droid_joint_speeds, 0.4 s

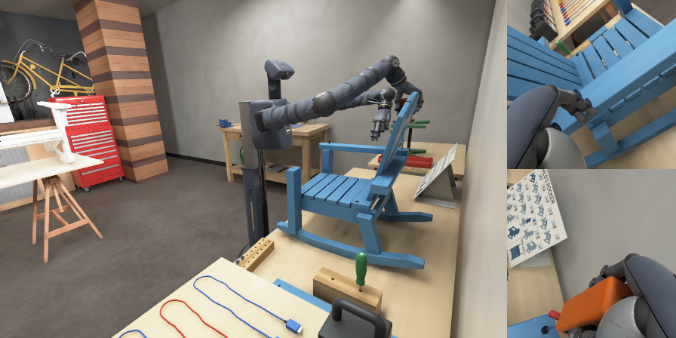R joints 102 26 -73 65 84 -78 10, 673 -120 528, 0 0 -100, 87 50 0, 37, tips 19 20 124, 20 71 125, 5 73 125, -13 64 121, -28 67 109. L joints 95 17 -86 62 124 -78 -60, 577 0 399, 0 0 -100, 25 97 0, 73, tips 15 -3 125, 24 -91 126, 7 -91 126, -10 -40 65, -21 -39 60. Torso joints 721. Base. Camera 494 -1383 664, -39 87 -30, 92 38 -7

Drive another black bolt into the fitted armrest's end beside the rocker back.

[0.03, -0.02, 0.01, -0.03, 0.01, -0.03, -0.01, 0.76, 0.000, 0.000, 0.000, 0.000, 0.000, 0.000, 0.000, 0.000, 0.000, 0.000, 0.000, 0.000, 0.000, 0.000, 0.000, 0.00, 0.01, 0.00, 0.02, 0.00, 0.00, 0.01, 0.23, 0.000, 0.000, 0.000, 0.000, 0.000, 0.000, 0.000, 0.000, 0.000, 0.000, 0.000, 0.000, 0.000, 0.000, 0.000, 0.000, 0.000, 0.000, 0.000]
